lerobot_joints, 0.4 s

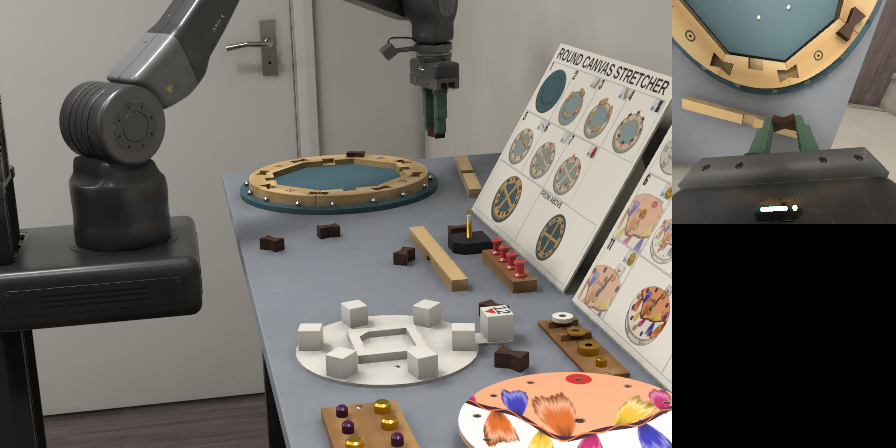R joints -36 56 53 0 71 23, 627 334 92, 0 0 -100, -23 97 0, 31. Torso joints 487. Base. Camera 161 -1666 488, 13 95 -27, 99 -15 -5
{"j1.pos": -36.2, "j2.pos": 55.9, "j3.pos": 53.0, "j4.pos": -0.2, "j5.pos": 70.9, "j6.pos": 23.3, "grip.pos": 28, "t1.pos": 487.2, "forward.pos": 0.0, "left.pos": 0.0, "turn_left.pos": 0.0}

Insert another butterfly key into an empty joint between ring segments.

{"j1.pos": -39.5, "j2.pos": 50.7, "j3.pos": 65.5, "j4.pos": 0.0, "j5.pos": 64.0, "j6.pos": 17.1, "grip.pos": 0, "t1.pos": 487.2, "forward.pos": -0.1, "left.pos": -0.1, "turn_left.pos": 0.0}
